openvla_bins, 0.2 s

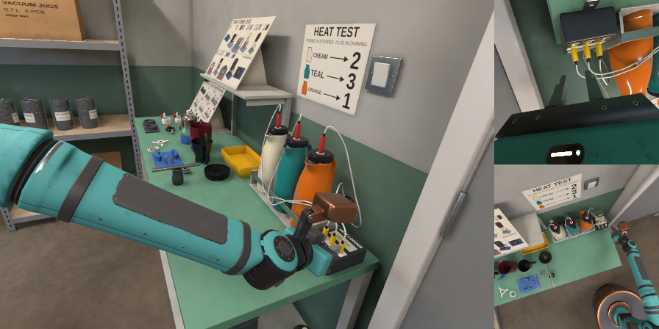R 195 190 636, 70 9 71, -63 -37 68, 31. Camera 552, 5 -90 -43

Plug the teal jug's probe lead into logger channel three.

114 110 106 122 124 135 87
